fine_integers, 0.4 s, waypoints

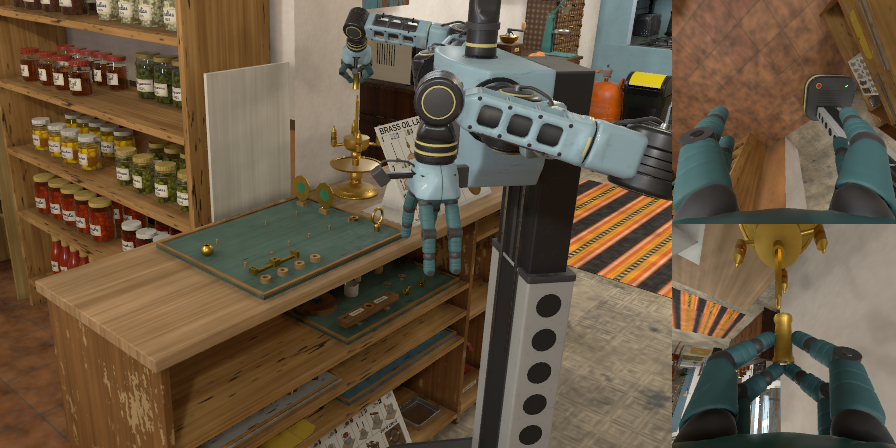R 151 -774 376, -12 -65 -75, 98 -20 1, 14, tips 18 -16 130, 19 15 131, -19 5 128, -19 -6 128. L 262 428 336, 0 0 -100, 0 -100 0, 112, tips 19 66 131, 19 -66 131, -19 -66 131, -19 66 131. Base. Camera 552 1350 751, -15 -92 -37, -99 16 1
15080,-77436,37594,19981,16200,-7471,1415,1811,-1558,13028,1857,1477,13057,-1857,499,12760,-1857,-645,12763,26234,42796,33561,31415,4,-22,11170,1857,6610,13104,1857,-6610,13103,-1857,-6610,13103,-1857,6612,13102,0,0,0

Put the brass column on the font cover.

14425,-78076,37160,19962,16156,-7571,53,1816,-433,12597,1857,-410,12208,-1857,-566,12195,-1857,389,12278,26249,42822,33555,31415,4,-20,11170,1857,6611,13104,1857,-6610,13103,-1857,-6610,13103,-1857,6615,13101,-1,-4,-4
